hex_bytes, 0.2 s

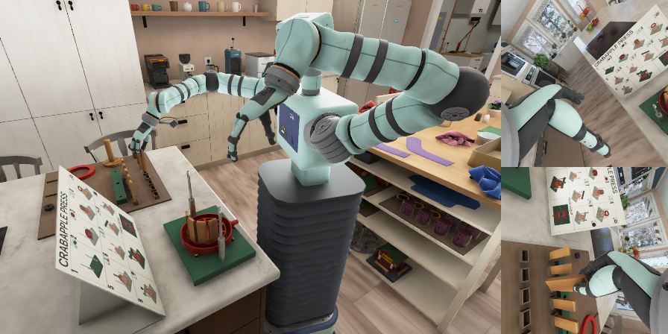R -422 461 939, -30 94 16, -44 1 -90, 5, tips 13 32 105, 19 50 106, 4 49 105. L 7 221 471, 0 100 0, 78 0 63, 81, tips 13 10 103, 18 -89 104, 3 -90 105. Base. Camera 644, 0 49 87, 100 -1 0

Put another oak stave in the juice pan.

98A97A7147667EF637FFF800800800800800800800800800800800800800800800000800800800800800800800800800800800800
